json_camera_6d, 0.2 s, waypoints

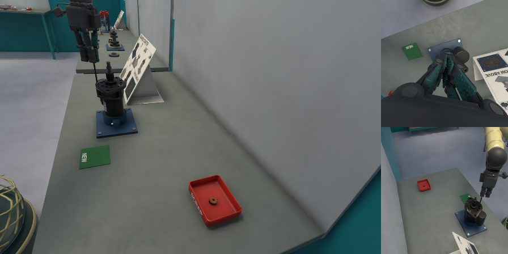R -344 -240 682, -10 85 52, 21 -50 84, 4. Base. Camera 464, 9 -84 -53
{"arm": {"position": [-0.344, -0.240, 0.682], "rotation": [-0.974, -0.188, 0.127, 0.206, -0.496, 0.844], "gripper": 0.004}, "base": [0.000, 0.000, 0.000]}

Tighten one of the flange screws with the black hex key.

{"arm": {"position": [-0.343, -0.240, 0.684], "rotation": [-0.947, -0.241, 0.214, 0.307, -0.474, 0.825], "gripper": 0.000}, "base": [0.000, 0.000, 0.000]}
